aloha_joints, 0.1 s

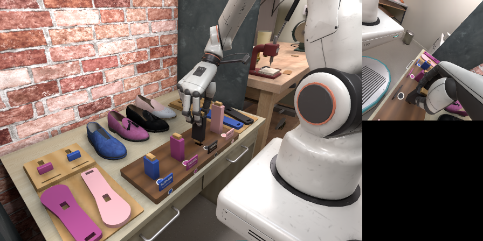R joints 29 19 118 12 80 -163, 443 -88 133, 0 0 -100, -1 100 0, 16, tips 21 45 177, 34 82 179, 9 83 178, -14 60 79, -31 59 72. Torso joints 508. Base. Camera 28 453 495, 60 -64 -48, -73 -68 0
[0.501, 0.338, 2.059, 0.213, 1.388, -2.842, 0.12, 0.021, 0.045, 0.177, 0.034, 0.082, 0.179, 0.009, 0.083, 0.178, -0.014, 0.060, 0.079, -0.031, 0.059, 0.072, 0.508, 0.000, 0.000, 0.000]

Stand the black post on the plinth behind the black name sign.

[0.499, 0.339, 2.061, 0.215, 1.385, -2.841, 0.01, 0.025, 0.074, 0.167, 0.031, 0.064, 0.172, 0.008, 0.071, 0.172, -0.014, 0.060, 0.079, -0.031, 0.059, 0.072, 0.508, 0.000, 0.000, 0.000]
